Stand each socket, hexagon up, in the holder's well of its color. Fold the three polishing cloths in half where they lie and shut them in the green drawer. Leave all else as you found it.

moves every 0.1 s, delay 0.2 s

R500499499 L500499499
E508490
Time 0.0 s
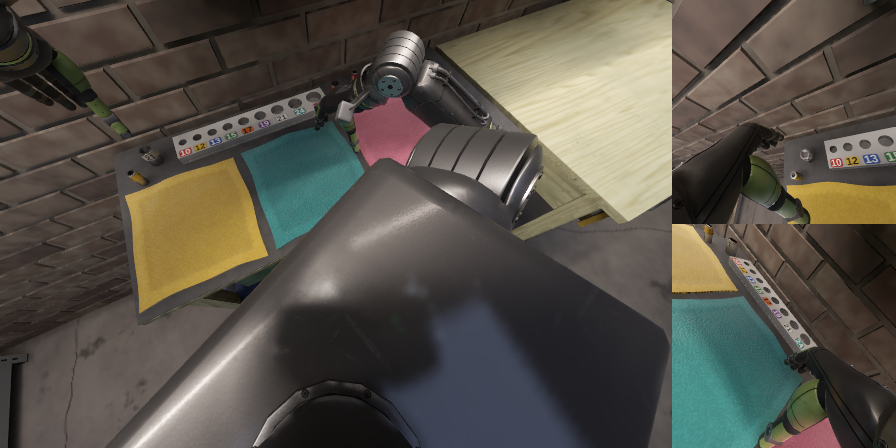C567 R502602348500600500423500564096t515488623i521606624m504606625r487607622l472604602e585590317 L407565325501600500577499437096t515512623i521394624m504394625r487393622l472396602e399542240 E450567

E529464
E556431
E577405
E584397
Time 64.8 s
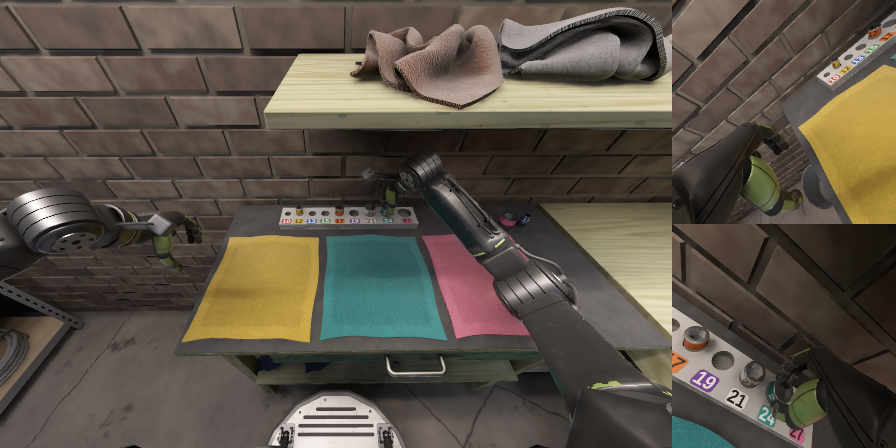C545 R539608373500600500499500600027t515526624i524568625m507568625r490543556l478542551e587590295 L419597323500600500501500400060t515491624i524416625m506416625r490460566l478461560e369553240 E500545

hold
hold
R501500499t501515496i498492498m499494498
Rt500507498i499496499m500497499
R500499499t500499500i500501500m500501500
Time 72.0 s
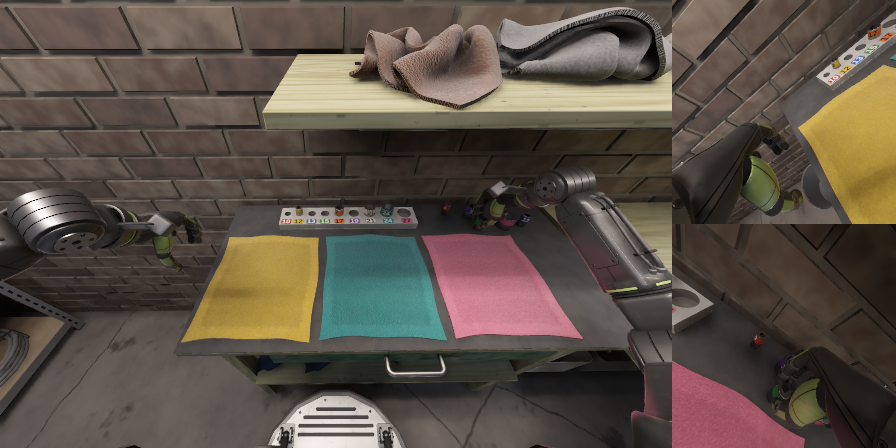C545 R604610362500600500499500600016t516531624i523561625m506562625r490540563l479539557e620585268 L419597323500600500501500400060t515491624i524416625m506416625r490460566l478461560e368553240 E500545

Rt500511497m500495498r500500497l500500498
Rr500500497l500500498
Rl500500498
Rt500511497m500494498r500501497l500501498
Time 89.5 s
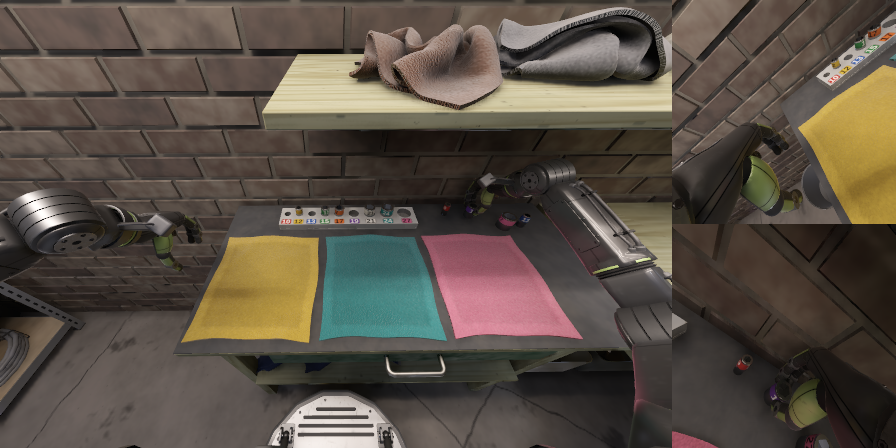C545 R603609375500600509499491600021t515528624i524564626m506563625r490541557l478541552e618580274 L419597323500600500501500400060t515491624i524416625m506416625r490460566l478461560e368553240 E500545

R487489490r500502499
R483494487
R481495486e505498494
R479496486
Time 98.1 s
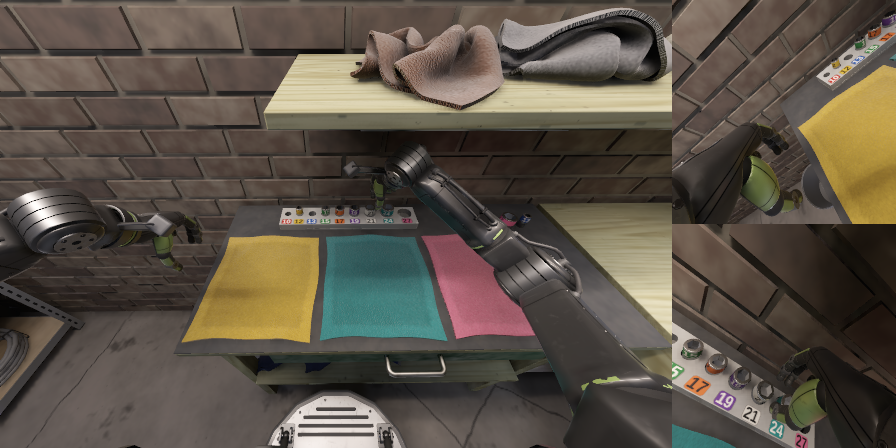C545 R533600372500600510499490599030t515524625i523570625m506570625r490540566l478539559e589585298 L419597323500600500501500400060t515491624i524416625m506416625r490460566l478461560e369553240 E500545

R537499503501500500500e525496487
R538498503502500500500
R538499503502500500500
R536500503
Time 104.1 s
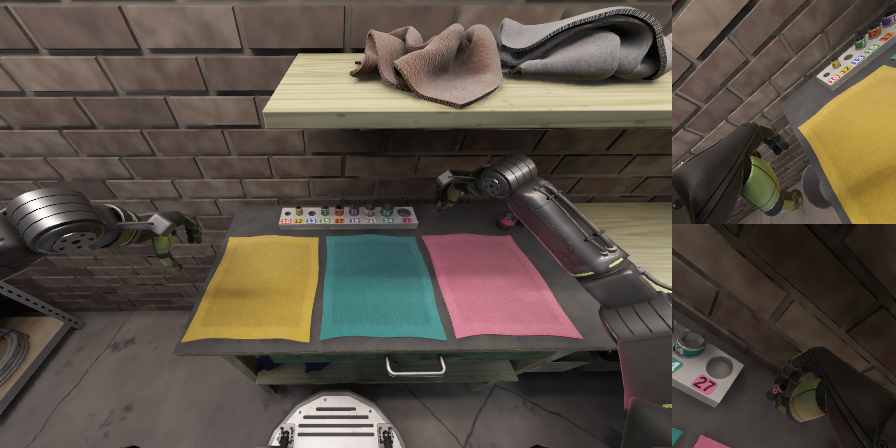C545 R574601370500599517500483599007t515536624i524561625m506556625r490541556l478542551e615582277 L419597323500600500501500400060t515491624i524416625m506416625r490460566l478461560e368553240 E500545

R475499492
R474499493
R473499492499499500500
R473499492
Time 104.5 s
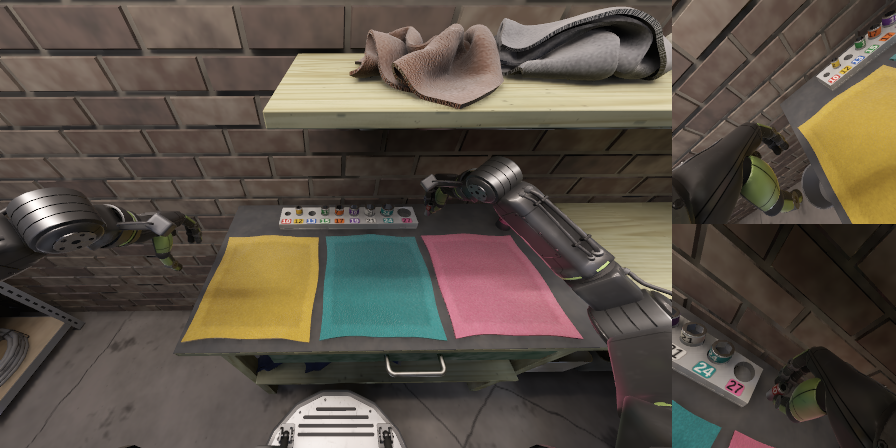C545 R566600366500599516500484599007t515536624i524561626m506556625r490543556l478542551e613584279 L419597323500600500501500400060t515491624i524416625m506416625r490460566l478461560e368553240 E500545

R472499493
R471499493
R470499495500499500500e484502513
R470498498e483501514
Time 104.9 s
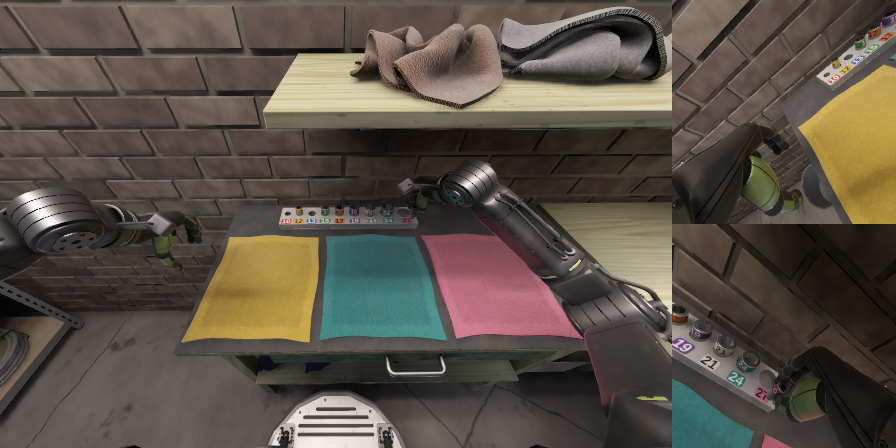C545 R553600363500599516499484599007t515536624i524561626m506556625r490543556l478542551e607586284 L419597323500600500501500400060t515491624i524416625m506416625r490460566l478461560e368553240 E500545

R469499500500498500500e480502515
R468499500500497500500e479502514
R468499499
R468499499500498500500
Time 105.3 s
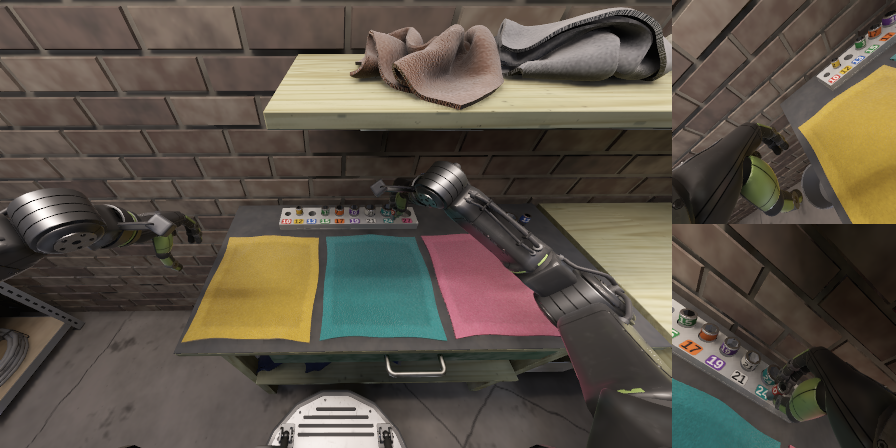C545 R540600362500599516497484599007t515536624i524561626m506556625r490543556l478542551e599587290 L419597323500600500501500400060t515491624i524416625m506416625r490460566l478461560e368553240 E500545

R468499500500498500500
R469499500501498501500
R469498499501498501500
R469499499500498500500
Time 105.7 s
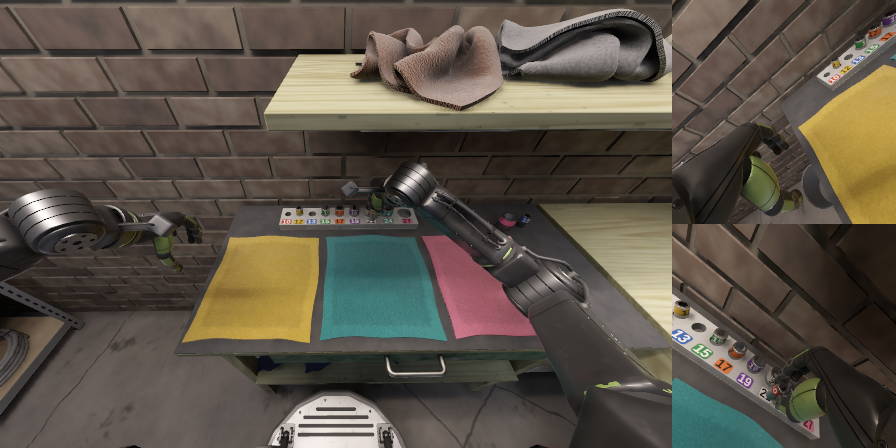C545 R525601362500599515494485599007t515536624i524561626m506556625r490543556l478542551e589588296 L419597323500600500501500400060t515491624i524416625m506416625r490460566l478461560e369553240 E500545

R469499500500498500500t503509497i499492497
R469499500500498500500
R470499499500498500500e478495509
R471498499501498501500
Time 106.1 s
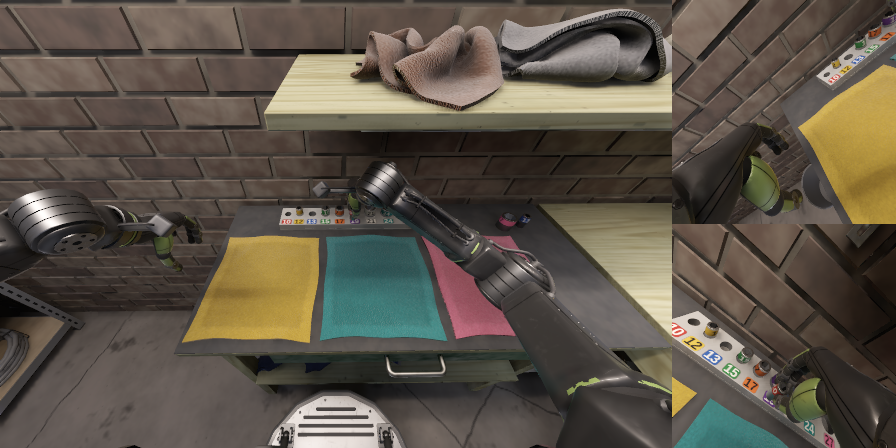C545 R511601362499599516491484598007t515536624i524561625m506555625r490543556l478542551e578588300 L419597323500600500501500400060t515491624i524416625m506416625r490460566l478461560e369553240 E500545

R472498499501498501500
R472498500500498500500
R473499500500498500500
R474499499500498500500
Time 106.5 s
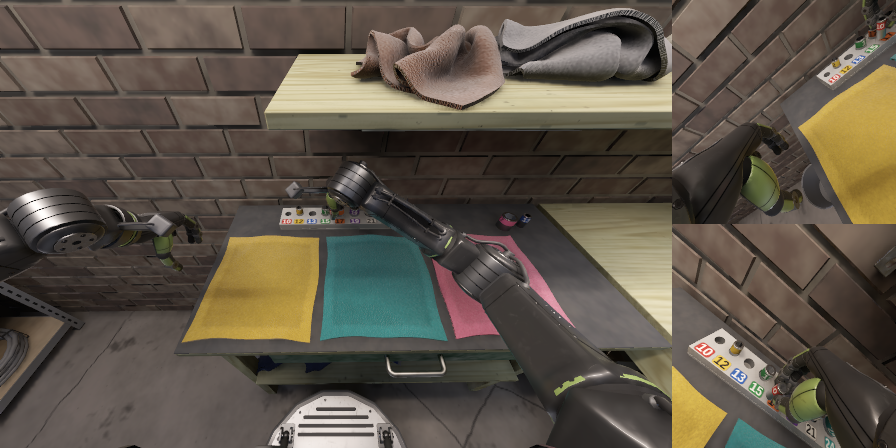C545 R498601362498599516488484598008t515536624i524561625m506555625r490543556l478542551e568587303 L419597323500600500501500400060t515491624i524416625m506416625r490460566l478461560e369553240 E500545

R474499499500498501500
R475498499500498501500
R476498499500498500500
R477498500501498500500
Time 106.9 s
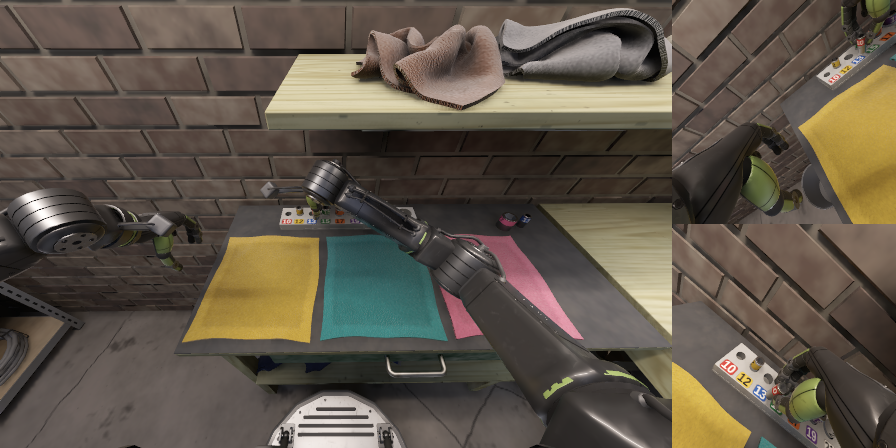C545 R486601362498599515485485598008t515536624i524561625m506555625r490543556l478542551e558585304 L420597323500600500501500400060t515491624i524416625m506416625r490460566l478461560e369553240 E500545

R478499500e484489503
R479499499500499500500e487483505
R481499502t502511497e488482505
R483501506500499501500t502512497i498492498e486483505
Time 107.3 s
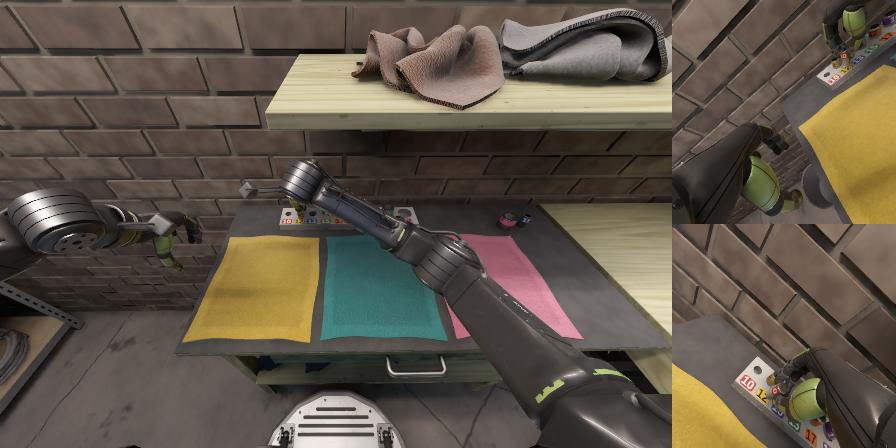C545 R475601362498599515483484597008t515536624i524561625m506555625r490543556l478542551e550582305 L420597323500600500501500400060t515491624i524416625m506416625r490460566l478461560e369553240 E500545

R485502510t502512496e488483504
R488502512t502513496i498490497m500497499e487481504
R493503515t502514495e490485502
R497504516e492486502
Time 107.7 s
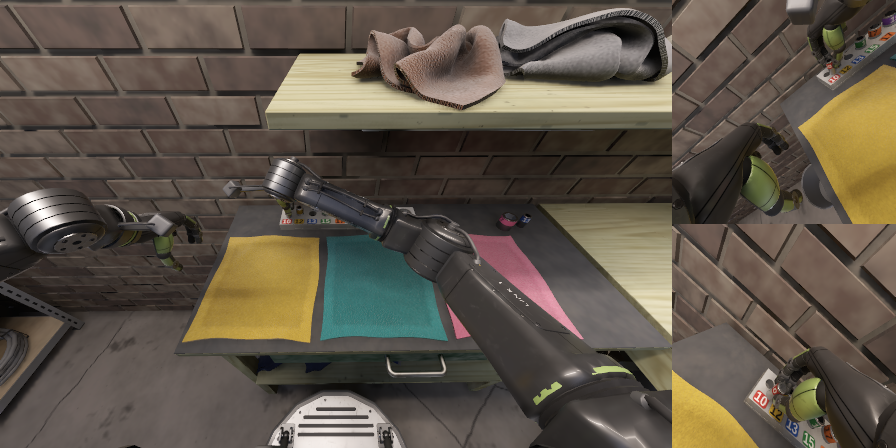C545 R466602365497599515482485597007t515536624i524561626m506555625r490543556l478542551e544572308 L420597323500600500501500400060t515491624i524416625m506416625r490460566l478461560e369553240 E500545

R500503510
R501500502
Rt502509497i499491497m500499499
hold
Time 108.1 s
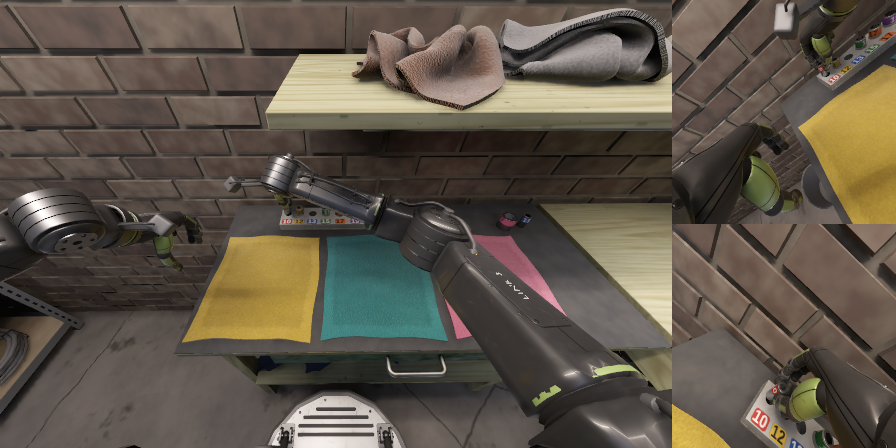C545 R465604371497599515482484597007t515537624i524561626m506555625r490543556l478542551e542569308 L420597323500600500501500400060t515491624i524416625m506416625r490460566l478461560e369553240 E500545

hold
R503498499i498492497
R504499498e503495502
R503499497e503493502
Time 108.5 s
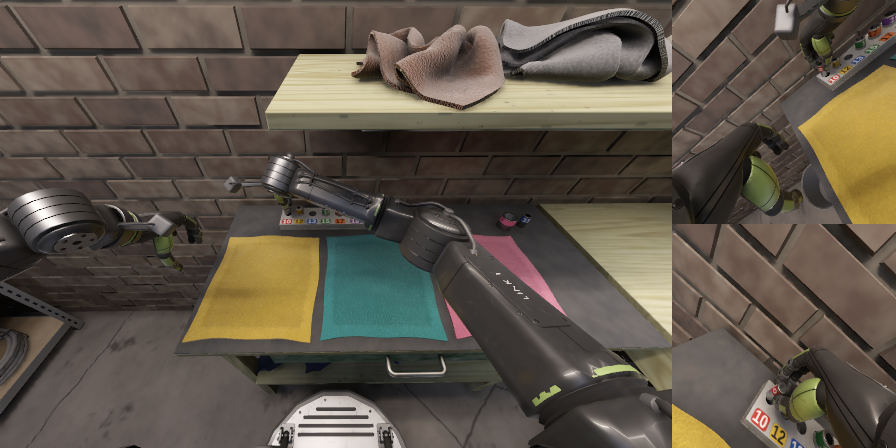C545 R465604371497599515482484597007t515536624i525561625m506556625r490543556l478542551e542569308 L420597323500600500501500400060t515491624i524416625m506416625r490460566l478461560e369553240 E500545

R502499498e500493502
R501501499e500494501
R501502499e499495501
R502503499e499497501
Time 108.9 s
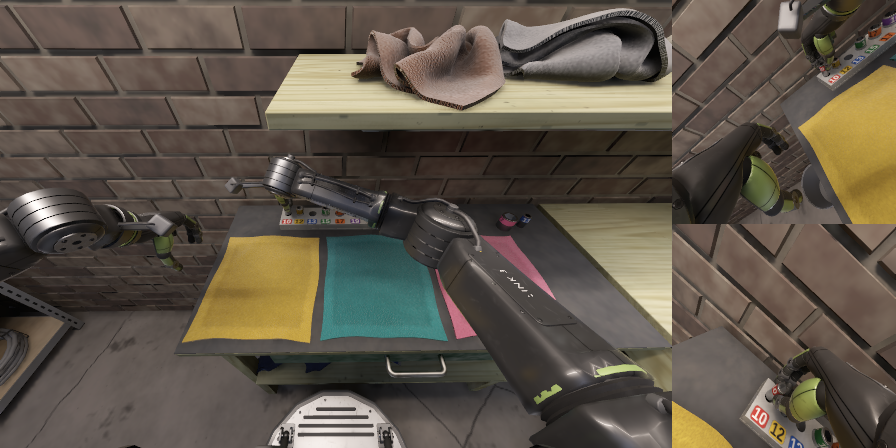C545 R465604370497599516482484597007t515536624i524561625m506556625r490543556l478542551e544567309 L420597323500600500501500400060t515491624i524416625m506416625r490460566l478461560e369553240 E500545

R502505499e499497501
R501505500e498496501
R501504499500500500500e497496501
R501504498e499498500
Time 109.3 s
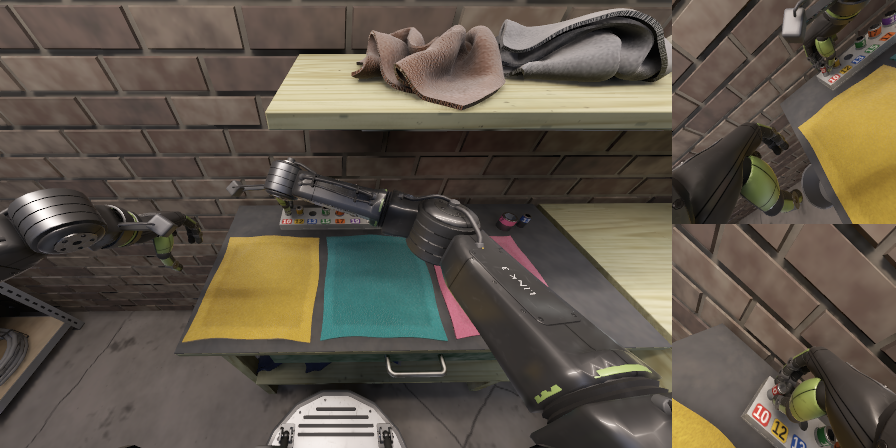C545 R466606370497599515482484597007t515536624i524561625m506556625r490543556l478542551e544565309 L420597323500600500501500400060t515491624i524416625m506416625r490460566l478461560e369553240 E500545

R501504499e499498500
R501504499e499498500
R501503499
R501499499
